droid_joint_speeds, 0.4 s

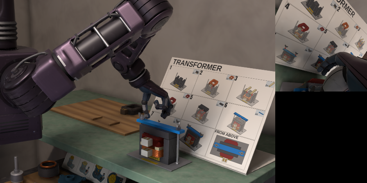R joints 128 16 -127 119 74 -66 118, 476 -25 122, 1 0 -100, 97 -25 1, 33, tips 18 19 104, 20 65 105, 5 65 105, -9 34 56, -18 33 50. Torso joints 579. Base. Camera -157 -1007 454, 49 84 -22, 87 -50 1

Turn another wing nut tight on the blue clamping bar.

[0.01, -0.11, 0.09, 0.08, 0.05, -0.09, 0.16, 0.55, -0.009, -0.007, 0.002, 0.000, 0.000, 0.000, 0.000, 0.000, 0.000, 0.000, 0.000, 0.000, 0.000, 0.000, 0.000, 0.000, 0.000, 0.000, 0.000]
